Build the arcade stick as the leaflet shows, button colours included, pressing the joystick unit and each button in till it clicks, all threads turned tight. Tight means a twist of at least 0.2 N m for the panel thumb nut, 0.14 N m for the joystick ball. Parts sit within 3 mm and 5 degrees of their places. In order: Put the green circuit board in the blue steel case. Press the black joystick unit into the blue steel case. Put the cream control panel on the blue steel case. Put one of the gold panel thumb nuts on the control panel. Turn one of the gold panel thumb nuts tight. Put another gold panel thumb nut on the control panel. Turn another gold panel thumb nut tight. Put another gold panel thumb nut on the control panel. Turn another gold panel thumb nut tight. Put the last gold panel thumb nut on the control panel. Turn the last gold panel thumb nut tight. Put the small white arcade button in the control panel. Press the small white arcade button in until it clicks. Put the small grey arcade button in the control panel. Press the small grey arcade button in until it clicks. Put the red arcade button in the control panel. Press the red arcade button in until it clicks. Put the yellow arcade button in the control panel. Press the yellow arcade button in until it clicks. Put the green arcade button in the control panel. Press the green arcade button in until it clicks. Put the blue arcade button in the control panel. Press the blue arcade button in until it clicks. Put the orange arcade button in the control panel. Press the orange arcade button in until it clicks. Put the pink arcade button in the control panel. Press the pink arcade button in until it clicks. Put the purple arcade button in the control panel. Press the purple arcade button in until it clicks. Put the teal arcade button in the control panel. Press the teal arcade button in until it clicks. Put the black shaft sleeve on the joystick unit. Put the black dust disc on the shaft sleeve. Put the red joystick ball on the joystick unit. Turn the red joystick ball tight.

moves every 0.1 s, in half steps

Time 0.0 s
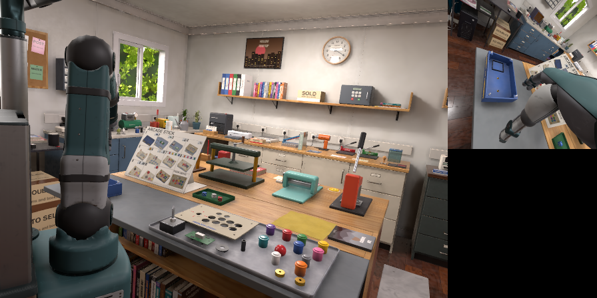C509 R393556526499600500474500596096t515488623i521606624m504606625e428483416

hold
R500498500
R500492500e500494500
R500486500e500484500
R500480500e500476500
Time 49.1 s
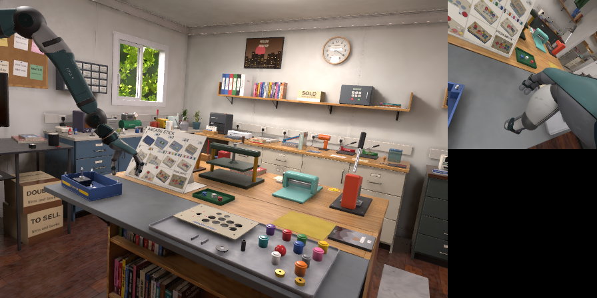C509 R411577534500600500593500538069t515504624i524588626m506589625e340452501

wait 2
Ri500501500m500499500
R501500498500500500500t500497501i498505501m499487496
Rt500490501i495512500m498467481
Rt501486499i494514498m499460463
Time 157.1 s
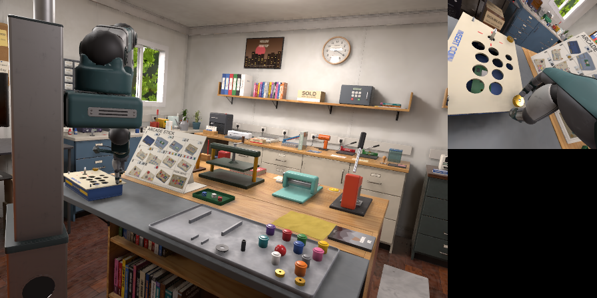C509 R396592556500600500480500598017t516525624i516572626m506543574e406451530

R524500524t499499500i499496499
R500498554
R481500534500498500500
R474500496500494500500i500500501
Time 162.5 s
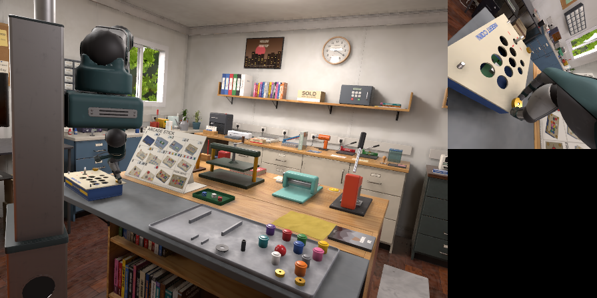C509 R395593558521596517446497584009t515529625i515561625m506543573e402454530

R502498501492516512500t502524491i504479491m500500497
R502498501492520514500t502519494i503484494m500500497
R502498501493520515500m500500497
R502498501494520513500m500500497
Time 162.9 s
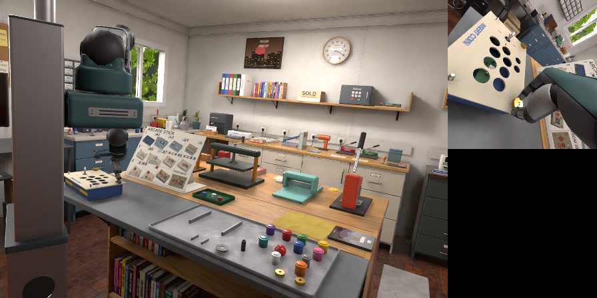C509 R395593558515598510456497590008t514530624i516562625m507544570e403453530

R502498501494520513500
R502498501496520513500t505518495m500500497
R502498501496518513500
R502498501496518513500t507522492i503480492m500500497
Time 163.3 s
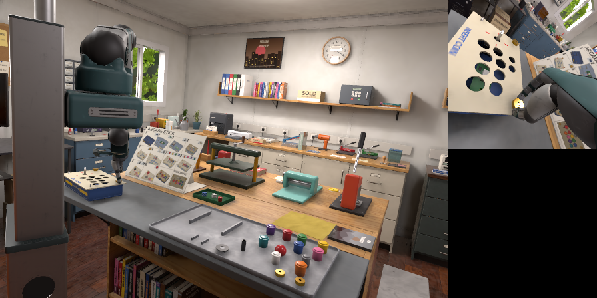C509 R395593558505600504472497596008t512529624i516561625m507544566e404452530

R504498501496518513500t509526490i504476490m500500497
R504500501498518512500t509530488i504473488
R504498501498518512500t510533485i506470485m500501498
R504498501498518512500t511537483i507467483
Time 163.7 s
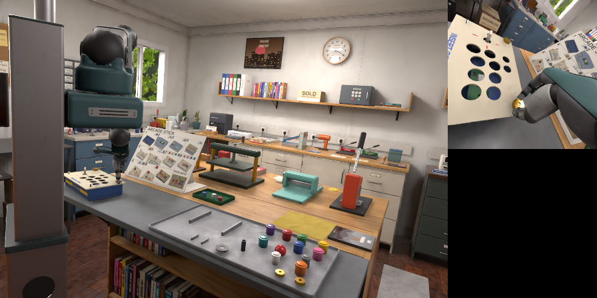C509 R395593558496600502485497599007t511530624i517561625m507544563e405453531

R502500501498516512500t512538482i506465481
R502498501498516512500
R504498501500516513500t514538482i507466482
R504500499501516511500
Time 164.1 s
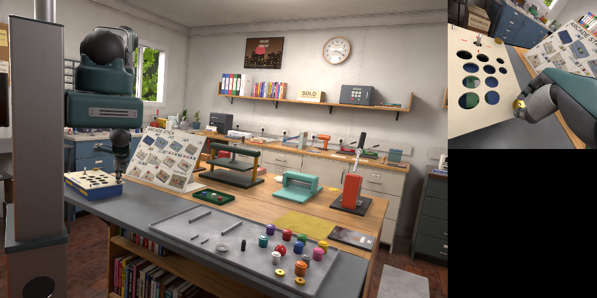C509 R395593558487599502497497600007t509530624i516560625m507545563e406453531

R504500499501516511500
R504500501501514511500t516538482
R504500501501514511500
R504500499501514511500
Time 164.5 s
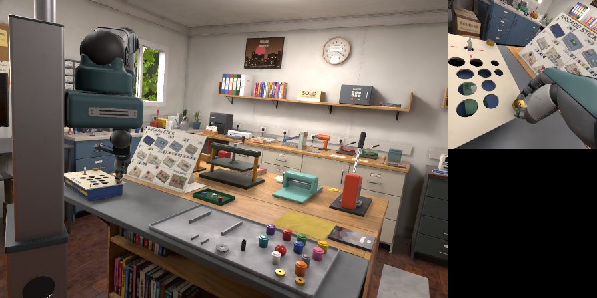C509 R395593558479598504508497600007t509531624i516561625m507545563e407455531

R502500499501514511500t517538481
R502500501
hold
Rt519538482i507466482
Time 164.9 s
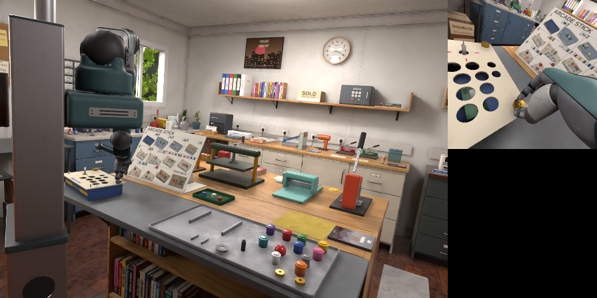C509 R395593558475597506514498599007t509531623i516561625m507545563e407455532

hold
Rt515529489i504473488
R504498501501498498500t505511497i501490497
R504498501500494494500t500499500i500501500
R502498501500492492500t500497500i499503500
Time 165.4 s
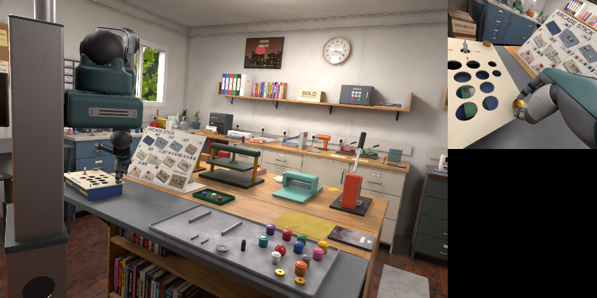C509 R396592558477597505511497599009t509529624i517562626m507545563e407455531

R502498501498490491500t500496500i500505500
R500496500499478483500t503490500i499511500m500499505
R496494501500464473500t505492501m500499506
R494496500503458470500t505495501i499505500m500500506
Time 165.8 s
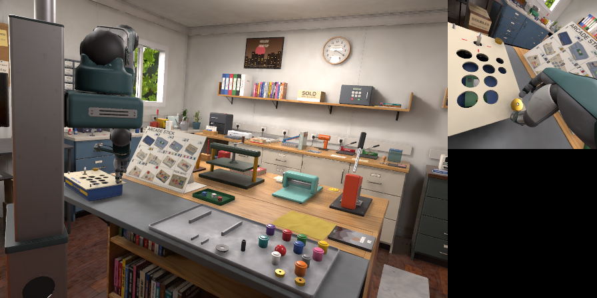C509 R396592559492600502490497599023t512520624i516573626m507544567e406452531

R494498500505458470500t504500501m500500506
R494500498507458471500t502501500m500500506
R495500496509458471500t502503500i500499500
R493500494511460472500t501509499i500493499m500500501
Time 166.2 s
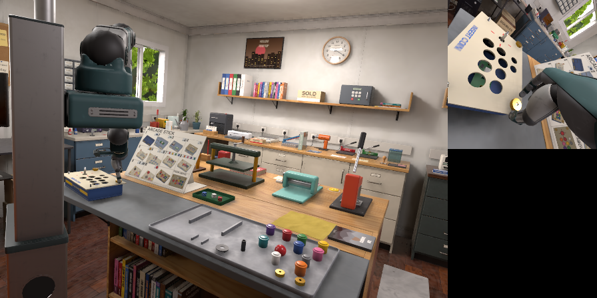C509 R396592558513599509459497591021t515522625i515572626m507544574e404452530

R495502494512462474500t501503500i500497500m499500501
R497504497509476484500t501510498i501490498m500500499
R498506499t500498500i500501500m500500501
hold
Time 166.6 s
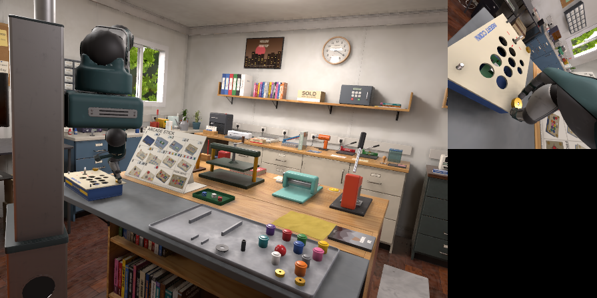C509 R395592558521596517446497584014t516526624i516566625m507544574e402453530

R500502500500500500500
hold
R500500500
hold
R500498500
Rt500505500i500496500
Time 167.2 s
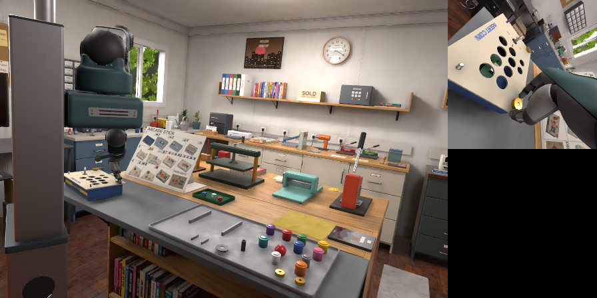C509 R395592558521596517446497584017t515524624i515569625m507544574e402453530

hold
R500498500499502502500
Rt500499500i500496500
R500500500499502502500i500496500
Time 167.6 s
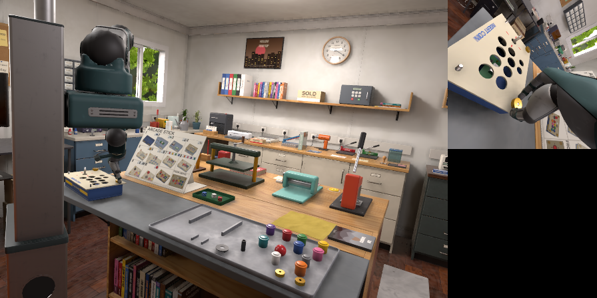C509 R395592558520597516447497585013t515526625i516564625m507544574e402453530

R500500500499502502500i500496500
R502500501499504502500t500508498i500495498
R502500501496510507500t502523494i503481493m500500497
R502500501492516512500t504535486i506469485
